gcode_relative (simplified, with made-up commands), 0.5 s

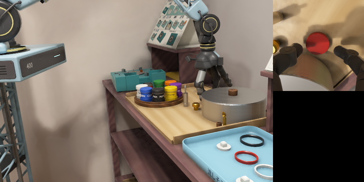R 751 289 54, 1 1 -100, 56 83 1, 60, tips 0 -43 176, 30 124 157, 0 41 178, -30 124 158. Camera 700 -925 402, -20 95 -26, 98 18 -7

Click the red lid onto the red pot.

G91 G1 X-0.4 Y0.2 Z-15.6 A0.0 B0.0 C0.0 S60.6
